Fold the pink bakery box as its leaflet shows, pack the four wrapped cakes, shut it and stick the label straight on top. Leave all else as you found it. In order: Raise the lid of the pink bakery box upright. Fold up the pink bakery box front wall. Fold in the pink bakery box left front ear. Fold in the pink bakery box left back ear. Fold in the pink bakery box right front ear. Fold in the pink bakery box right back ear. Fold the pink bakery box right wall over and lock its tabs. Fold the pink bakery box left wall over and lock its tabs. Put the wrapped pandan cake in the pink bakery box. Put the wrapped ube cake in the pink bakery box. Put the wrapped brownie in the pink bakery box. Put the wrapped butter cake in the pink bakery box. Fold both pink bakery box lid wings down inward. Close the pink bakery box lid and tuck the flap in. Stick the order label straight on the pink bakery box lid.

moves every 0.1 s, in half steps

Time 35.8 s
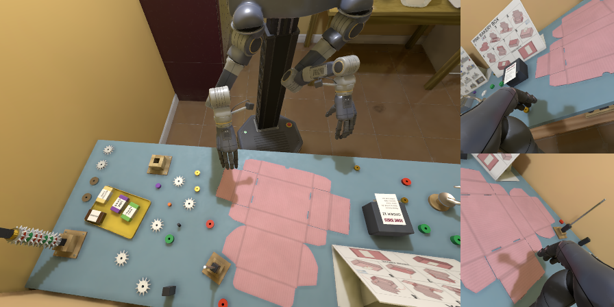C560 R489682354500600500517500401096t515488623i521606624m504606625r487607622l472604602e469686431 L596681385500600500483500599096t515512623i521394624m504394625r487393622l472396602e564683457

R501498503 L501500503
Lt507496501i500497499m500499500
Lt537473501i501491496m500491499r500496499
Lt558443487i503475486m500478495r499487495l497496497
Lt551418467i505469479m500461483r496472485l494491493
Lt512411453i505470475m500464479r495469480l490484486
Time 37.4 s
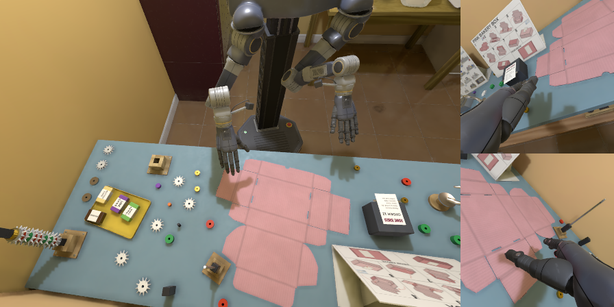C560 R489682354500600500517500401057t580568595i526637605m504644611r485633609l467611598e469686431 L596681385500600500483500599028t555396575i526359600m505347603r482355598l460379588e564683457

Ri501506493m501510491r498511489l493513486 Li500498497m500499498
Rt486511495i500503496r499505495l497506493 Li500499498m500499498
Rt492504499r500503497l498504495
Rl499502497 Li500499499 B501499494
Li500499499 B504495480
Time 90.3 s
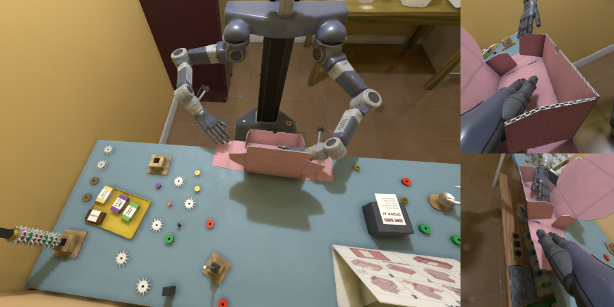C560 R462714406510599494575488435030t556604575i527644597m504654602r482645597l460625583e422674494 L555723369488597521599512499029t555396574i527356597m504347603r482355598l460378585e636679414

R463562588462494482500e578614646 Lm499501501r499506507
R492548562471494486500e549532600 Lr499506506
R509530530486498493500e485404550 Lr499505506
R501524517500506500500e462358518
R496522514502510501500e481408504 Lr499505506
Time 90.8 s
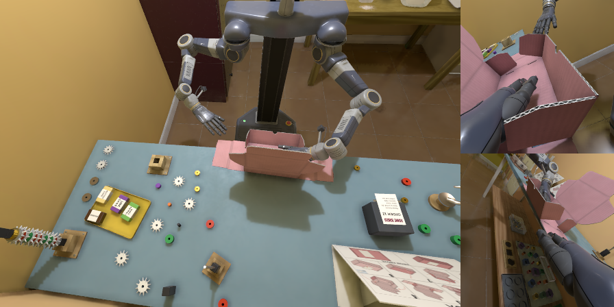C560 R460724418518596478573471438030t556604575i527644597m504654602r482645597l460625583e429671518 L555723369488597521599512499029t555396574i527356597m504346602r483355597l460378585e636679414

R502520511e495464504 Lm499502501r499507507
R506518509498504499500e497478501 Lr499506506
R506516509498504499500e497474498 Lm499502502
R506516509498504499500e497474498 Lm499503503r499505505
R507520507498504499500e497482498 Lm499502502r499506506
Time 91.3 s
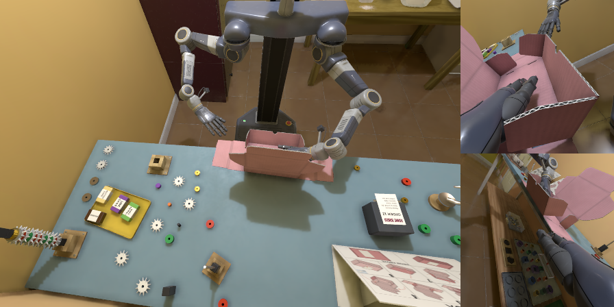C560 R462729420519595475570469435030t556604575i527644597m504654602r482645597l460625583e428662519 L555723369488597521599512499029t555396574i527356597m504347602r482355597l460378585e636679413

R508532503500504500500e497506493 Lm499503503r499507507
R507544493e494524487 Lm499502503r499507507
R506532470500502500500e487524465 Lm499502502
R502510453e482512454 Lm500502503
R501490462500500500500e485496461
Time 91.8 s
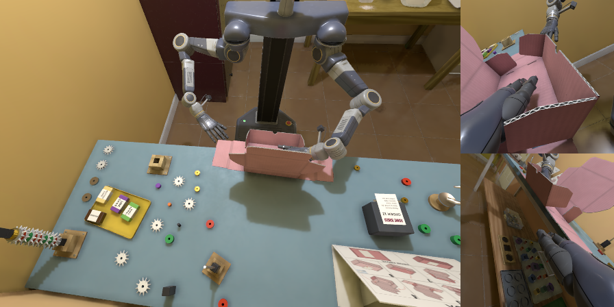C560 R463736413518595475569469434030t556604575i527644597m504654602r482645597l460625583e425665512 L555724369488597521599512499029t555396574i527356597m504347602r483355597l460378585e636679413

R502474479499498497500e492490483 Lm499503504
R499456490499498497500e496480495 Lm499502503
R499444490501496496500e494470494
R504436483502490494500e492474480 Lm499502502
R508434474503484492500e488480463
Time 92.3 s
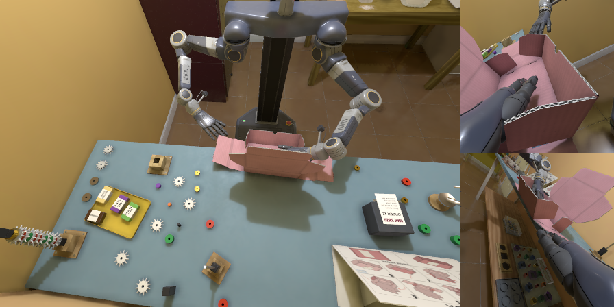C560 R463723409524594477571467438029t556604575i527644597m505652603r482645598l460625583e423660508 L555723369488597521599512499029t555396574i527356597m504346602r482355597l460378585e636679413

R513434470502480494500e488492456 Lm500501501
R518436469499478497500e490504457 Lm500502502
R527442467500478500500e491508446
R533448465500476500500m499502497e491512441
R540456462501474503500e493500423
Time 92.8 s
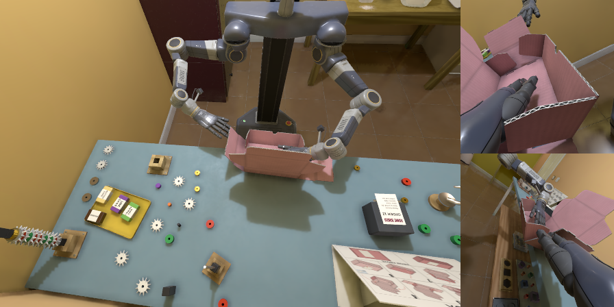C560 R470707400530594484583466455029t556604575i527644597m504652604r482645598l460625583e420660494 L555723369488597521599512499029t555396574i527356597m504347602r482355597l460378585e636679413

R542464463501476506500m499503496
R529478478502486504500m500502497
R512492493m500502498
Rm500502498 Lm500503502
hold
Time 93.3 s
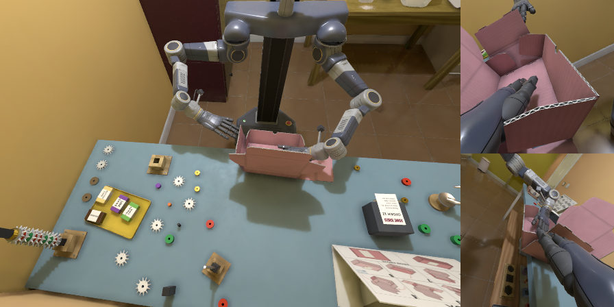C560 R475703396529595488587469462030t556604575i527644597m504654601r482645598l460625583e420657483 L555723369488597521599512499029t555396574i527356597m504347602r482355597l460378585e636679414

Rm500501499
Rm500499501 Lm500501502
Rt510492504i499495505m500497503r500499500 Lm499500501
Rt523468520i497484515m500487511r501495505l501498502 Lm499501502r499507507
Rt514438538i496476520m500477517r502485513l504493509 Lm499503503
Rt481414546i496469521m500466518r504473519l507488513
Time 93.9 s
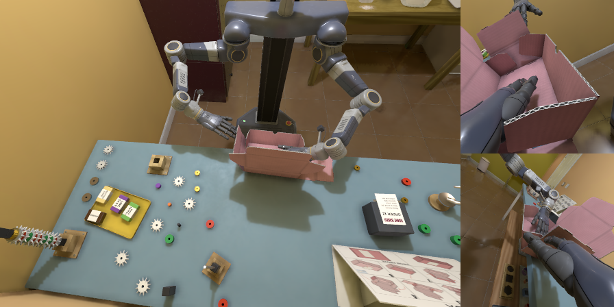C560 R475703395529595488587469462044t576577592i524630610m504641612r483639603l461623586e420657483 L555723369488597521599512499029t555396574i527356597m504347602r482355597l460378585e636679413

Rt442412531i497478513m500472512r504468518l509487513
Rt449443514i498485507m500481507r503477511l508486511 Lm500503503r499507508
Rt465468499m500484503 Lm500502503
Rm500487502 Lr499506507
Rt493495498m500490500l501498502 Lm499503504
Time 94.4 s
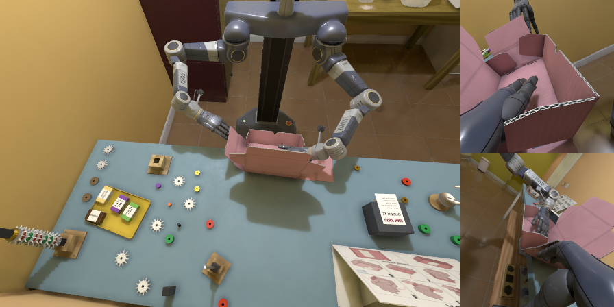C560 R475703396529595488587469462096t519489624i521602625m504604626r487608621l471605602e420657483 L555723369488597521599512499029t555396574i527356597m505347602r482355598l460378585e636679414

Lm499502503r499505506
Rr500499500 Lr499507507
Rm501501500l501500500 Lm499501501r499508508
Rm501503500 Lm499505505r499509509
Rm501504500 Lr499506506
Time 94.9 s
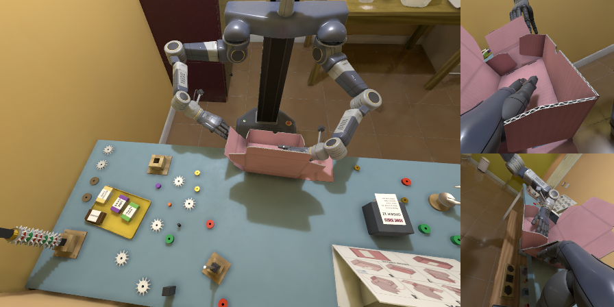C560 R475703395529595488587469462096t515488623i521602625m504601626r487607621l472604602e420657483 L555723369488597521599513499029t555396574i527356597m504347603r483355598l460378585e636679414

Rm500504500 Lm499502502r499505505
Rm500504500 Lm499501501
Rm500504500 Lr499505505
Lm499502501
Lm499502501
Rm499501499
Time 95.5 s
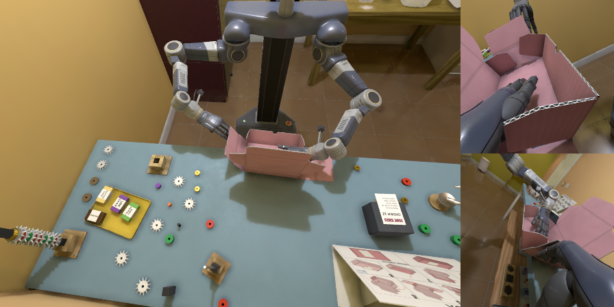C560 R475703396529595488587469462096t515488623i521602625m504607625r487606621l472605602e420657483 L555724369488597521599512499029t555396574i527356597m504347601r483355597l460378585e636679414

hold
Lm499501501
hold
Lm499500501
Lr499507507
Lm499501502
Lm499503503
Rm501500500 Lm499503503
Lr498507507
Lm499502503
hold
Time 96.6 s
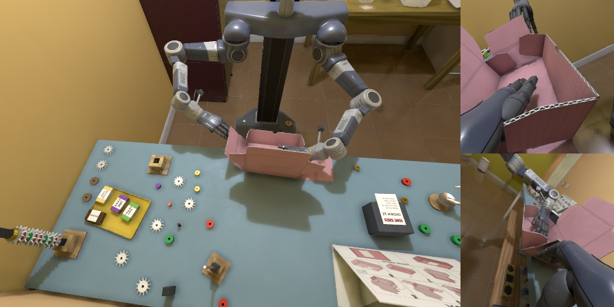C560 R475703395529595488587469462096t515488623i521602625m504607625r487606621l472605602e420657483 L555723369488597521599512499029t555396574i527356597m504347602r482355597l460378585e636679413

hold
Lm500502503
Rt500502501i500501500m500497501r500498500l500498501 Lm500502502
R503492485496494502500m500496501 Lm500501501r499507507
R506484463491484503500t500504501m500498500l500499500 Lm500502502
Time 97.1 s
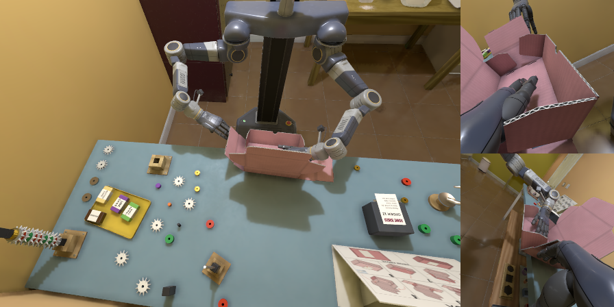C560 R475702394528595487588469464096t515489623i521603625m504604626r488605621l472603603e420657482 L555723369488597521599512499029t555396574i527356597m504347603r482356598l460378585e636679413

R507480450486480503500t500505502m500501500r500497500l500498501
R508480448483482501500t500509502i500498501m499500500r500495500l500497502 Lm500501501r499507507
R508480452479486498500t500516503i500493502m500497500 L503510502503500492500m499501500
R507482454475490498500t500526502i500487503m500493500r500497500l500497502
R507484457472492496500t500525501i500488502m500494500 Lm499501500
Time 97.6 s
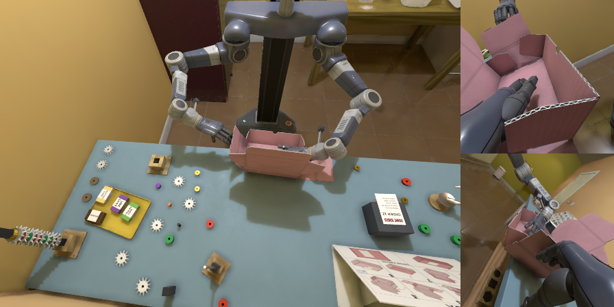C560 R476697380531592475592464484077t515506627i521596627m504600626r488600621l472600605e422662469 L555723369488597521599513499029t555396574i527356597m505347603r482356598l460378585e636679413

R509484458470494494500t501528498i500487502m500494501 Lm499500499
R511484459468496493500t501513497i500493500m500497500r500498500l500499501e508530484 Lm499500499r499506507
R513486463463500490500t501515495i500489499m500489499r500496500l500498501e508538496 Lm499500498
R524490468459506482500t501504496i500494498l500498501e512564508 Lm499499497
R538492472453514476500t499492499i500496497r500492501l500496502e520594523 Lm499499496
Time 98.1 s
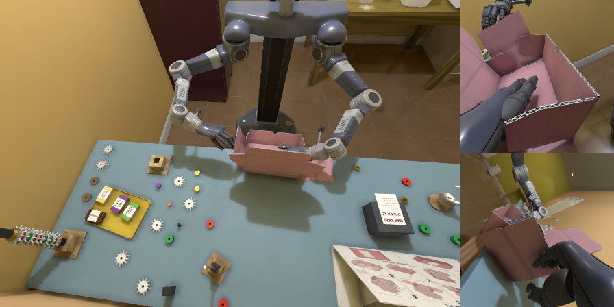C560 R480693368540575447588452499032t517535623i521578628m504586625r488596621l472597606e425674467 L555723369488597521599513499029t555396574i527356597m505347603r482355598l460378585e636679414

R547498476457516474500t499472502i500510498m500503500r500495500e532602521 Lm499498495r499505506
R549502480466512475500i500508499m500503500r500493500l500495502e537590510 Lm499498494
R547506483479508481500t499485500i500504499m499498500r500493500l501492502 Lm500499498r499507507
R544510488491504489500t500495499i500500499m499497500r500495500l501496501 L502508504m500502503r499510510
R539512492496502495500i500501500m500498500r500498500l500497501 Lm501503505
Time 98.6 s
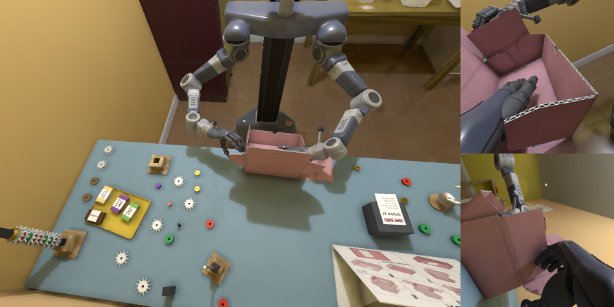C560 R493693361545549426577437505059t515509624i521583625m504584625r488586622l473588609e433695469 L555724369488597521599512499030t555396574i527356597m504345599r482354597l460378585e636679414

R536514497t500501500i501499500m500499500r500499500l500499500 Lr499507507
R534518496502500504500t500504500i501498500r500497500l500496500
R537524496502500511500t500509500i501495500m500498500r500496500l500496500e498490484 Lr499506506
R534526496502500516500t500513499i501492500m500497499e492480483
R527526496504500519500t501515499i501490500m500495500l500499500 Lr499507507
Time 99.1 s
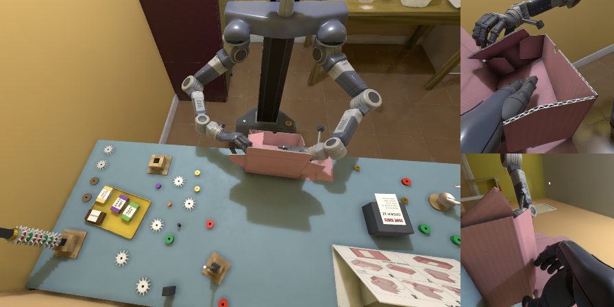C560 R502698360543552426580440505050t515517624i520581625m504582625r488582622l472584609e434696466 L555724369488597521599512499029t555396574i527356597m504347601r482354597l460378585e636679413

R516524498504500519500t500496500i501500500m500499500
R503522499503500517500
R496520499504500512500t499490501m500501500 Lm501501502
R492516502
R492510502i503493501 Lr499508508
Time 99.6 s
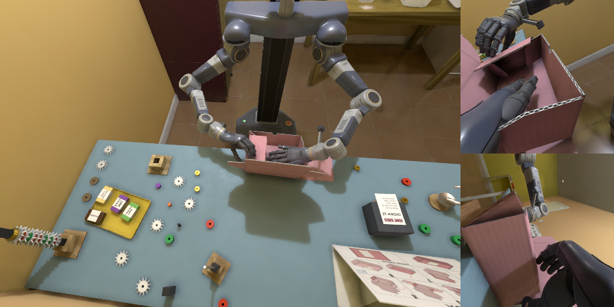C560 R502701360537557427586449503057t515513624i519588625m504581625r488582622l473584609e432691465 L555724369488597521599512499030t555396574i527356597m504346601r482354596l460378585e636679413

R494508501i503490501 Lm500501502
Ri503488501 Lr499508509
Ri503486500
Ri503484500 Lm500502502
Ri503483500 L498494499503502495500r500509509
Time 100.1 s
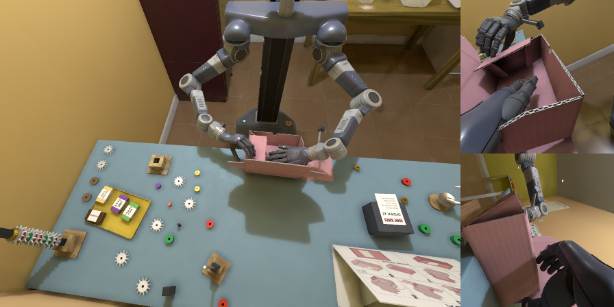C560 R502701360537557427586449503057t515513624i520589625m504581625r488582622l473584609e432692465 L555724369488597521599512499030t555396574i527356597m504346601r482354596l460378585e636679413

Ri503482499 L493476493502506497500r500508509
Ri503481499 L493460488503506499500r500507507
Ri503480499 L497452491501504506500m500499499r500502502e492476487
Ri503479498 L507450493498502513500r500496496
Ri503478498 L520452492492502519500r501494493
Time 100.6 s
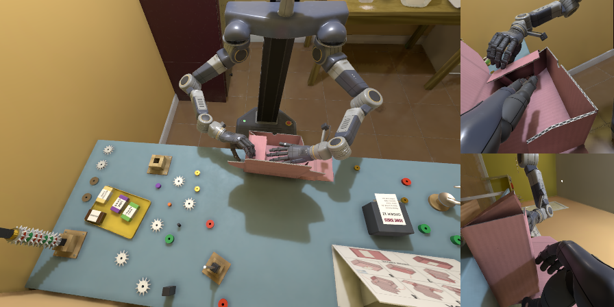C560 R502701360537557427585448503056t515513624i520586626m504581625r488582622l473584609e432692465 L555714367484596522598517496029t555396574i527356597m504347602r482361604l460378585e635675411

Ri503478497 L532454492487500527500r501494494
Ri502478497 L544458496481500533500r500497496
Ri502477497 L537470498483498525500
R494514501 L516486498492498512500
Ri502478497
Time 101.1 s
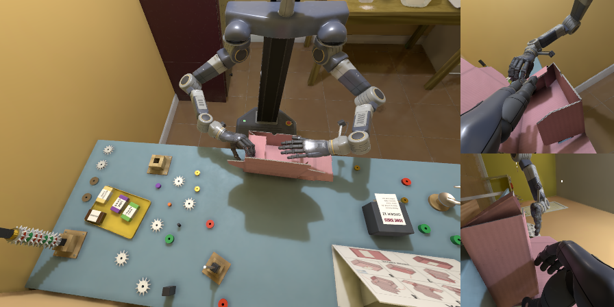C560 R502700360537557426585448503054t515513624i521582625m504581625r488582622l473584609e432692465 L562704365463592510592538492029t555396574i527356597m504346602r482356598l460378585e643681419

hold
Ri501478497
hold
Ri501477497 L501506498496502502500
L504524491481502514500e503528517
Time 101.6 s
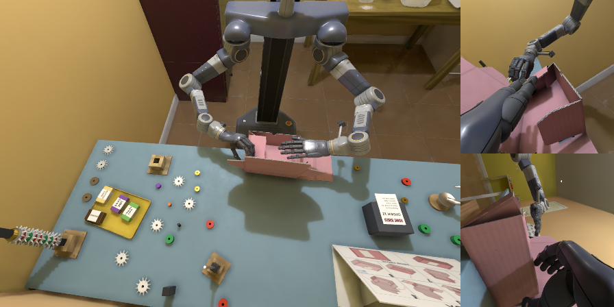C560 R502700360538556427585448503054t515513624i521582626m504581625r488582622l473584609e432692465 L562705365463592509592538491029t555396574i527356597m504346602r482356598l460378585e643681419

L507540483470502523500e504548529
Ri501478496 L502540487479500517500
Ri501478496 L491532492
L484520487
L482514481
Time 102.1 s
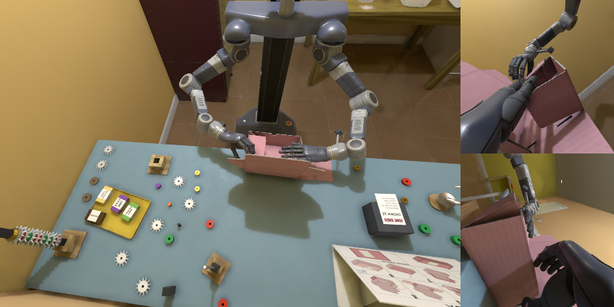C560 R502700360538556427585448504052t515513624i521579625m504581625r488582622l473584609e432692465 L561713360452588496587547485029t554396574i527356597m504346602r482356597l460378585e641689422

L483516482
L487518487506500499500t501501500
Ri501483497 L490518501518500498500t502501500
L496518514527500496500t501501500
Ri500485497 L498520518527500496500t501500501
